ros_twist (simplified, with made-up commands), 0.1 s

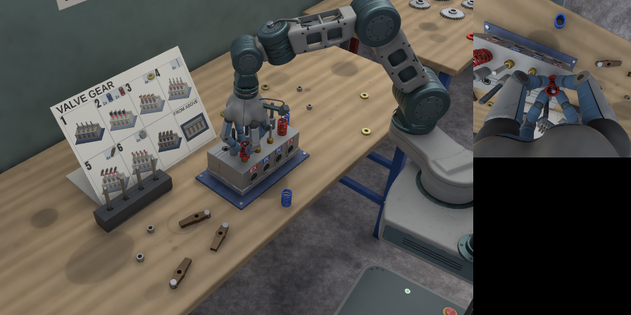R 533 201 156, 0 0 -100, 52 85 0, 24, tips 0 -20 157, 21 0 157, 0 22 157, -22 0 157. Base. Camera -34 1019 996, 44 -60 -67, -81 -58 -1

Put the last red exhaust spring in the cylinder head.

twist: {linear: {x: -0.002, y: 0.002, z: -0.039}, angular: {x: 0.00, y: 0.00, z: 0.00}}
gripper: {position: 0.009}
thumb: {thumb_x: 0.000, thumb_y: 0.000, thumb_z: 0.000}
index: {index_x: 0.009, index_y: 0.000, index_z: 0.009}
middle: {middle_x: 0.000, middle_y: 0.000, middle_z: 0.000}
ring: {ring_x: 0.000, ring_y: 0.000, ring_z: 0.000}
cmd_vel: {linear: {x: 0.000, y: 0.000}, angular: {z: 0.00}}
